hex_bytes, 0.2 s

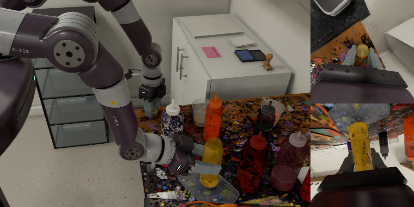R 143 584 533, 90 41 12, -14 1 99, 49. L -12 667 850, 0 100 0, 54 0 84, 37. Camera 683, 0 60 80, 100 0 0

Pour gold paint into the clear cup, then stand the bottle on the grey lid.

7F980B80D800800800937800800800800800800B80
